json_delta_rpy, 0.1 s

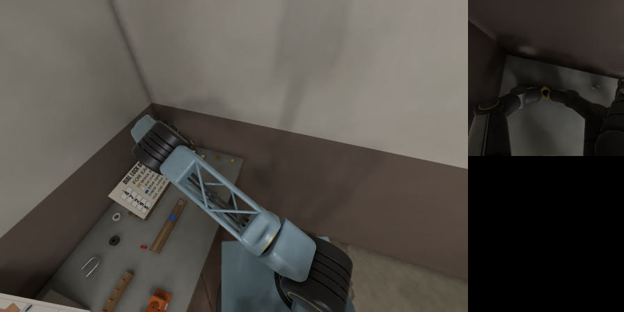R 797 556 10, 32 -14 -94, -21 -98 7, 13, tips 0 -20 158, 30 125 157, 0 16 160, -30 125 157. Base. Camera 17 200 819, 64 -3 -76, -4 -100 0

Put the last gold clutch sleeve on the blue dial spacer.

{"arm": {"grip": 0.07, "thumb": {"thumb_x": 0.0, "thumb_y": -1.2, "thumb_z": -0.3}}}
